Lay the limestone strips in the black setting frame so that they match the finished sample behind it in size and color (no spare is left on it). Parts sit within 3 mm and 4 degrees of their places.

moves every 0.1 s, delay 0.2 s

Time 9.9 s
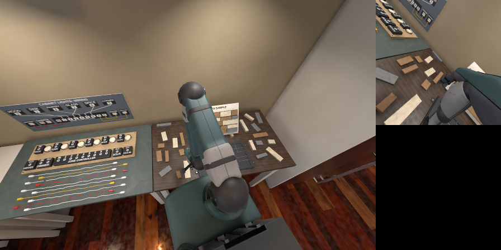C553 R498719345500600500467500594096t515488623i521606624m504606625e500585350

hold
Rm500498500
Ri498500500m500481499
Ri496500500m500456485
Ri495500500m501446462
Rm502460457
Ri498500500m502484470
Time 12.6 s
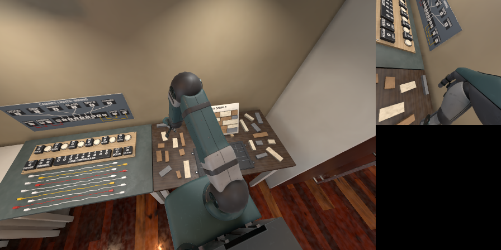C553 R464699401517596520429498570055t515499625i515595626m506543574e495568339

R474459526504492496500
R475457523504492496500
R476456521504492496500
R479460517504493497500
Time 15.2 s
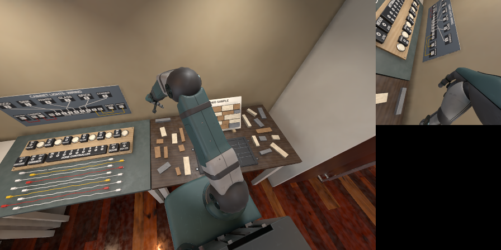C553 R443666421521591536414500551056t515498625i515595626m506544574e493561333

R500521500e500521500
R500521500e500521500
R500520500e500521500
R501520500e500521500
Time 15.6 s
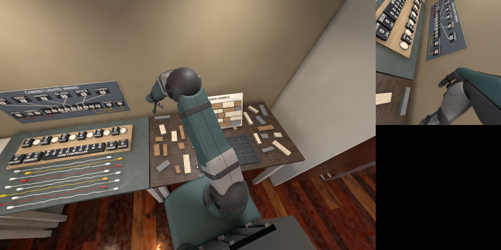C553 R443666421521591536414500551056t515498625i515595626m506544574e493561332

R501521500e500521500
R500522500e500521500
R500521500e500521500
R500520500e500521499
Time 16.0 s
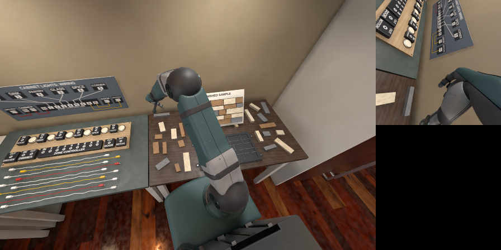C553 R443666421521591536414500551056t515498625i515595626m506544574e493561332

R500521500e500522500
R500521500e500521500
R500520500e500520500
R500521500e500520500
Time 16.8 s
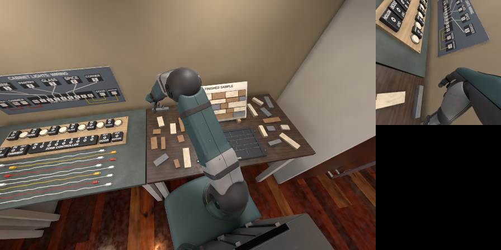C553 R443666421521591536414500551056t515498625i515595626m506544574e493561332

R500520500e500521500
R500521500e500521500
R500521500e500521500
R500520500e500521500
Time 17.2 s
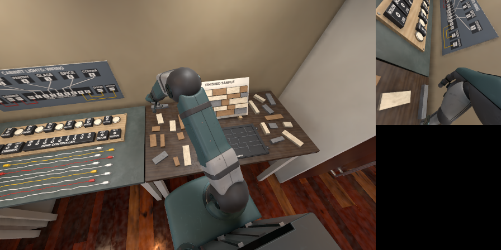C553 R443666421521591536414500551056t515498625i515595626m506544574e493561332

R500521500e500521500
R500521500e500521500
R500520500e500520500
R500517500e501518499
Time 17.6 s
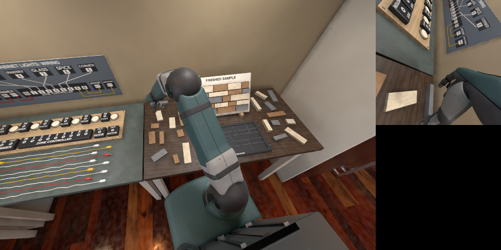C553 R443666422521591536414500551056t515498625i515595626m506544574e493561332

R501514500e501517498
R501510500e501513498
R500506500e501507499
hold
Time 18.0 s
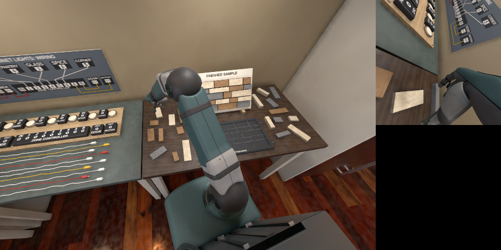C553 R443665422521591536414500551056t515498625i515595626m506544574e494560332

hold
hold
hold
R501505500
R501508499
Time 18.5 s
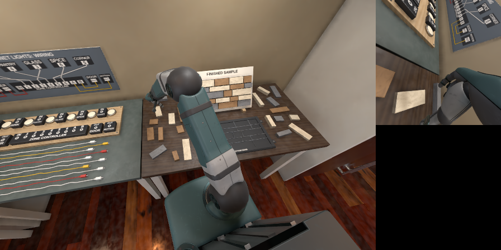C553 R443664422521591536414500551056t515498625i515595626m506544574e494560332

hold
R500502500
hold
hold
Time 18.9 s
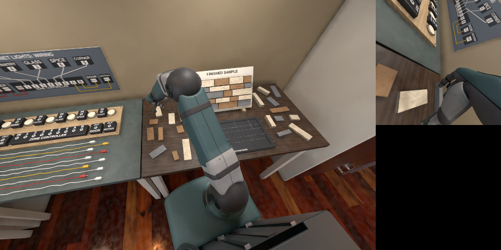C553 R444667421521591536414500551056t515498625i515595626m506544574e493561332

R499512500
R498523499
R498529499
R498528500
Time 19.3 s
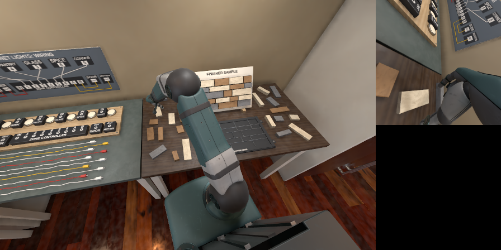C553 R443670421521591536414500551056t515498625i515595626m506544574e493562333

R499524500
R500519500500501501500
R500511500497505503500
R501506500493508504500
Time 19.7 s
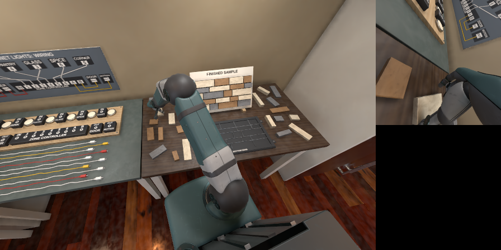C553 R443680421521591536414500551056t514498624i515595626m506544574e490568337

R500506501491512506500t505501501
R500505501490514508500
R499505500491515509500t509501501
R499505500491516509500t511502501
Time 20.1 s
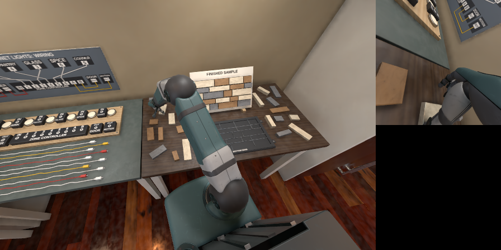C553 R443681422519595524421500562057t509497624i515595626m506544574e490570338

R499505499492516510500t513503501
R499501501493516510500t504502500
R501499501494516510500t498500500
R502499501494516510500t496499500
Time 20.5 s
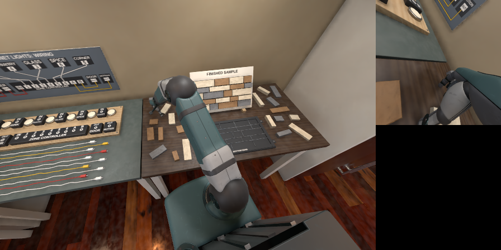C553 R443683421510599508437500578055t519499625i515595626m506544574e491572339

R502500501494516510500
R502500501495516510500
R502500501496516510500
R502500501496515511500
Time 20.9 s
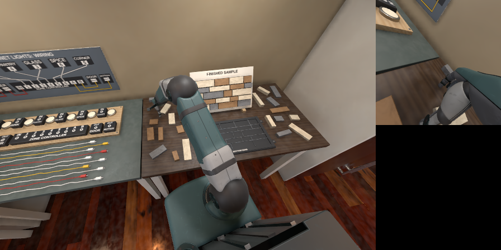C553 R443683422497600498457500590056t516498625i515595626m506544574e492572340

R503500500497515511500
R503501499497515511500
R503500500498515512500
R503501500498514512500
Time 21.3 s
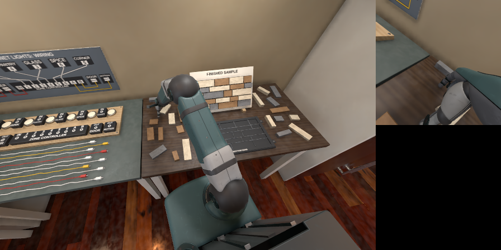C553 R443683422480598496478500598056t516498625i515595626m506544574e493571340

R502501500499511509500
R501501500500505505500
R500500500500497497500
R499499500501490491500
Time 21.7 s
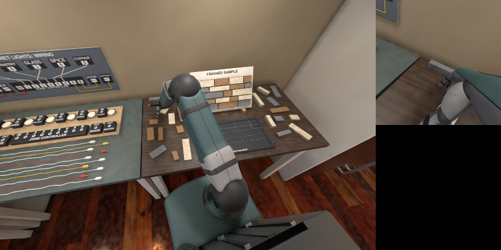C553 R443683422465594498496500600056t516498625i515595626m506544574e494570340

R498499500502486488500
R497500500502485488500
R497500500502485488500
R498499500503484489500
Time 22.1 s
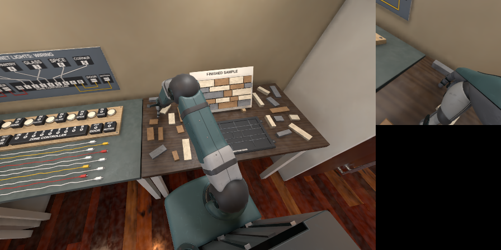C553 R443683422477597496482500598056t516498625i515595626m506544574e493571340

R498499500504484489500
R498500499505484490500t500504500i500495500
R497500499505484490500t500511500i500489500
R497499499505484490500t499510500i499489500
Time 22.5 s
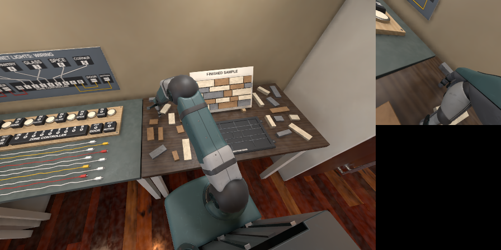C553 R443683422495600498460500592056t516498625i515595626m506544574e492571340

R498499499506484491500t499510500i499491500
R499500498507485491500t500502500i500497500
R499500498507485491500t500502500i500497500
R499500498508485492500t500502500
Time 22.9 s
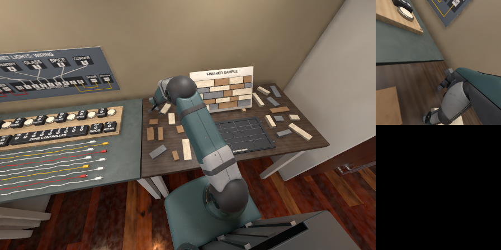C553 R443683422508599507440500580038t515510625i515582626m506544574e491572340

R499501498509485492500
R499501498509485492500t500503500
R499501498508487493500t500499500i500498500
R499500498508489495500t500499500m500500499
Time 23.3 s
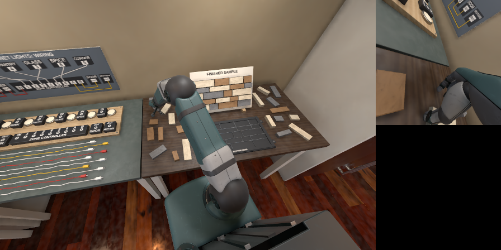C553 R443683421517596521423500564035t515512625i515580626m506544574e490571339

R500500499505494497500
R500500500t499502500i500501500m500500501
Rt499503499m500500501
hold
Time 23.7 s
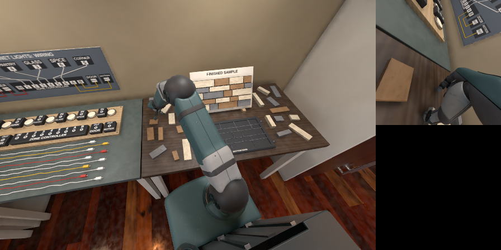C553 R443682421520592532416499554035t516511625i515579626m506544573e490570338

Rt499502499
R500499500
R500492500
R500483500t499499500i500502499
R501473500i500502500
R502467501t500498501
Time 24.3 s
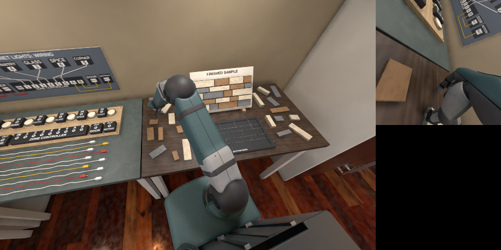C553 R443681421520593532416500554032t515515624i515580626m506543574e490570338

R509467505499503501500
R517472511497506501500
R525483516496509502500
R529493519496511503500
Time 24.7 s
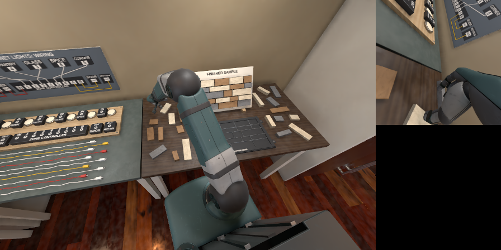C553 R445668423520593531418499557035t515512625i515582626m506543574e493562334

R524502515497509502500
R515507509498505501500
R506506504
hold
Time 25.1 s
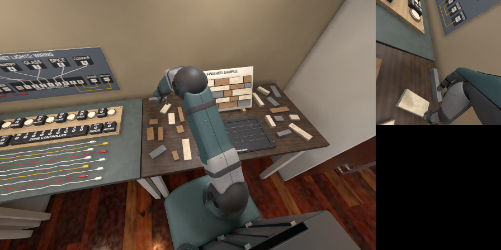C553 R455666428521595523425500567035t515512625i515582626m506543574e498561335

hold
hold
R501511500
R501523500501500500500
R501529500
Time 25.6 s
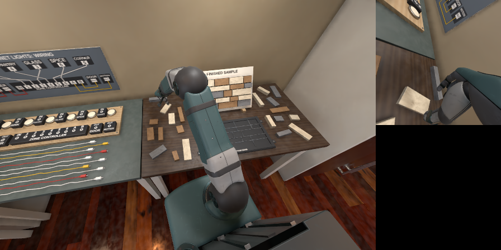C553 R456667429521595523426500567035t515512625i515582626m506543574e498562337

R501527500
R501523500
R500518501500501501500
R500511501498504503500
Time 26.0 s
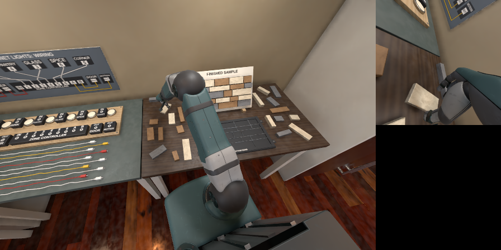C553 R456677429521595523426500567035t515512625i515582626m506543574e497568340

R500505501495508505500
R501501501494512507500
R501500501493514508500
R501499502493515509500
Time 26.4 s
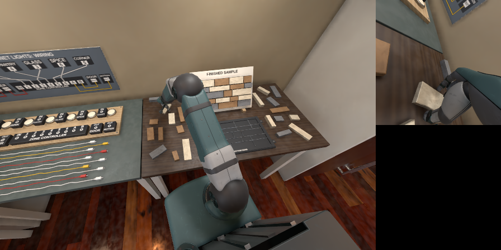C553 R456682429519596519430500572035t515512625i515582626m506543574e496571342

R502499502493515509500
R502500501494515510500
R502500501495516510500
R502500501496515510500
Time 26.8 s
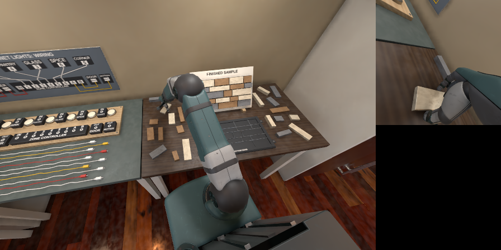C553 R456682430509599506447500585035t515512625i515582626m506543574e497572343

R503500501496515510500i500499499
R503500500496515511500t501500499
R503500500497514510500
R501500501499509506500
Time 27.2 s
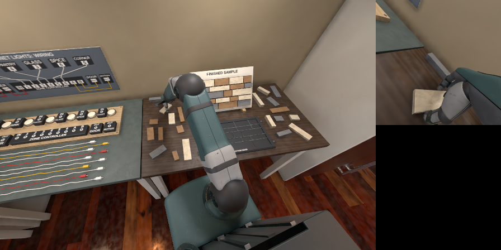C553 R456682430495600499467499594035t515512625i515582625m506543574e498572343

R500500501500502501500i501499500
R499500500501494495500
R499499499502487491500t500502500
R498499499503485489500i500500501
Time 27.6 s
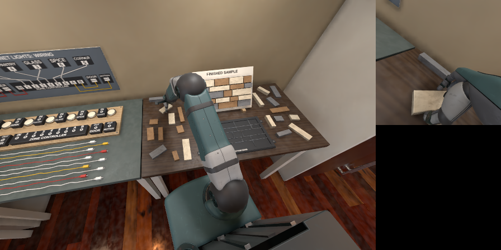C553 R457683430485599498480499598036t515512624i515581625m506543574e499572343

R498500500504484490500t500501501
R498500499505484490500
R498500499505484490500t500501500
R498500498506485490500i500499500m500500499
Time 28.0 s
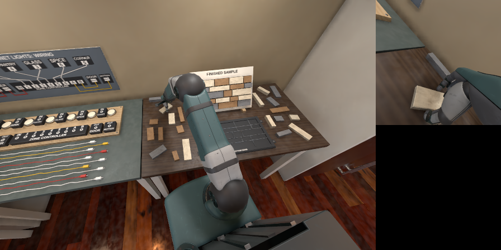C553 R456682430500600500461500592034t515513624i516581626m506543574e498572343

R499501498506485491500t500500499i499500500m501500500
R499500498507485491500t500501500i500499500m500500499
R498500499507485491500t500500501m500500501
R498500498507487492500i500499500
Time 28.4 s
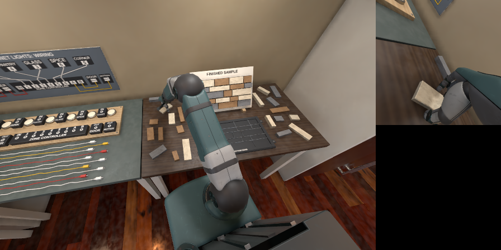C553 R456683429513599510441499581033t515514624i515581626m506544574e497572343

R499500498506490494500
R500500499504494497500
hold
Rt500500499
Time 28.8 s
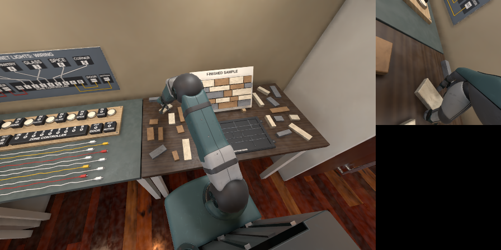C553 R456682429521595523427500568033t515514625i515580626m506543575e496571342

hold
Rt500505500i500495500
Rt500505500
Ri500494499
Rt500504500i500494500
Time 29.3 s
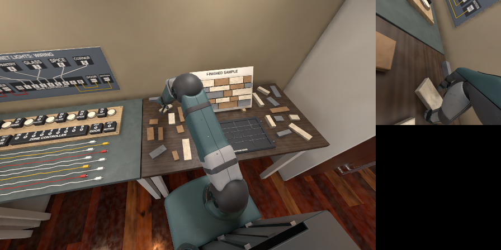C553 R456682429521594525425499567031t515515624i515579626m506544575e496571342

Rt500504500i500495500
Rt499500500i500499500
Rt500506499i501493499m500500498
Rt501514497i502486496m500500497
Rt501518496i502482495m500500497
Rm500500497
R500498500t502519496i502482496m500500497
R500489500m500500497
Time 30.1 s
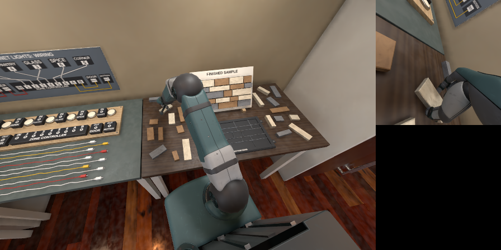C553 R456683429521595525425499567022t515520624i516572625m506544572e496571342

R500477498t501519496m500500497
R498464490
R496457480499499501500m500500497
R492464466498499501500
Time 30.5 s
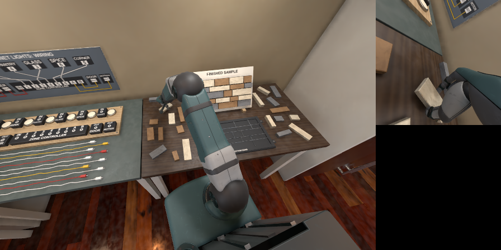C553 R456678429521595525425499567022t516521624i516572625m506544568e497568340

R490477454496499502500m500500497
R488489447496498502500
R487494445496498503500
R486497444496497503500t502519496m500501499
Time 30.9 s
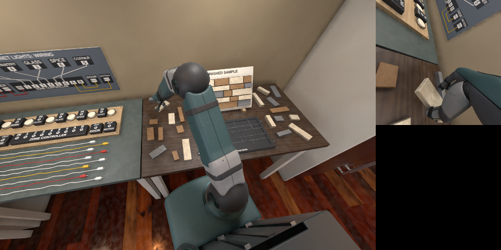C553 R453664416519596523424499565022t515521624i516572625m506544565e498555329

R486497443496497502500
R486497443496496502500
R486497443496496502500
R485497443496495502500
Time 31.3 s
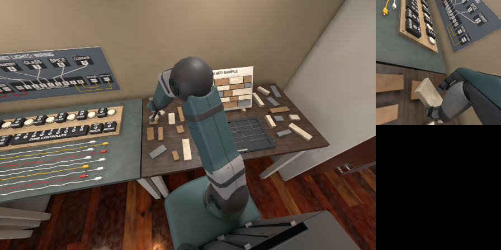C553 R448662393514597519422499563022t515521624i516572625m506545563e499546318

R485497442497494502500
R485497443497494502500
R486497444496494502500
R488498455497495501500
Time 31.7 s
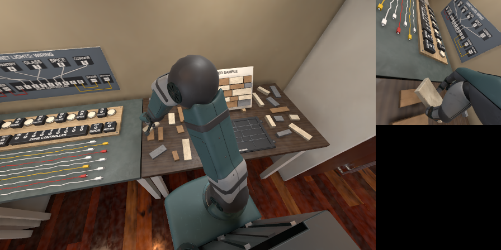C553 R442661370510598516418499557022t516521624i516572625m506545563e499540307

R491499467497496501500
R494499482
hold
hold
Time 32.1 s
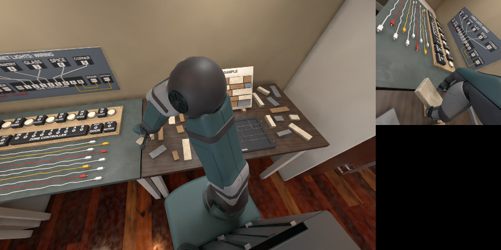C553 R438660351507599513414499551022t516521624i516572625m506545563e500537299

R499500498
hold
B498500495
B494500485
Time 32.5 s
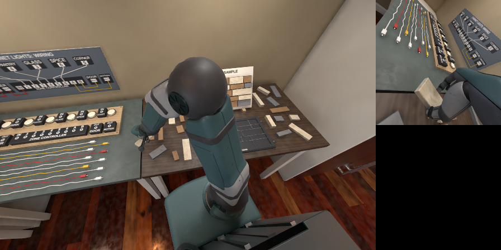C553 R437660349507599512414500550022t516521624i516572625m506545563e500536298

B490500473
R501499500 B486500462
R501499501 B482501452
B479501443
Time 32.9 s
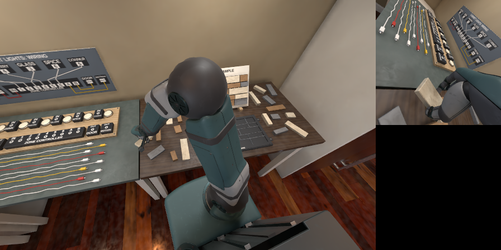C553 R437660349507599512414500550022t516521624i516572625m506545563e500536298

R501499500 B476501436
B474502430
B471502423
B470502421
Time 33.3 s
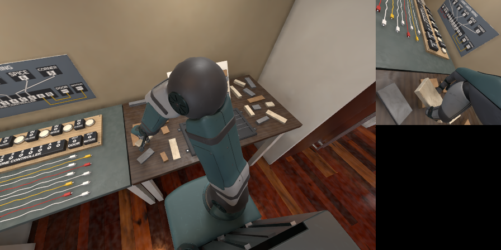C553 R437660350507599512414500550022t516521624i516572625m506545563e500536298

B469502420
B469502418
R501500501 B470502419
B471502422
